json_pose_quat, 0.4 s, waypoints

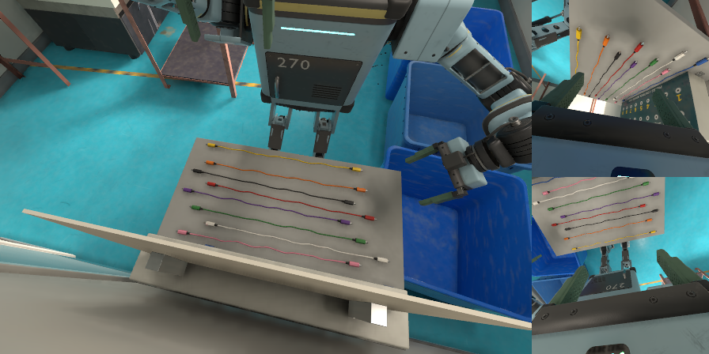R 341 -133 521, 0 0 -100, 0 -100 0, 110. L 360 318 187, 13 -56 -82, 97 23 0, 110. Base. Camera 691 2 765, -42 -11 -90, -19 98 -3
{"right": {"position": [0.341, -0.133, 0.521], "rotation": [0.000, 1.000, 0.000, 0.001], "gripper": 0.110}, "left": {"position": [0.360, 0.318, 0.187], "rotation": [0.237, 0.590, 0.749, -0.188], "gripper": 0.110}, "base": [0.000, 0.000, 0.000]}

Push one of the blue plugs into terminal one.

{"right": {"position": [0.340, -0.134, 0.521]}, "left": {"position": [0.359, 0.318, 0.187]}, "base": [0.017, 0.026, -0.014]}
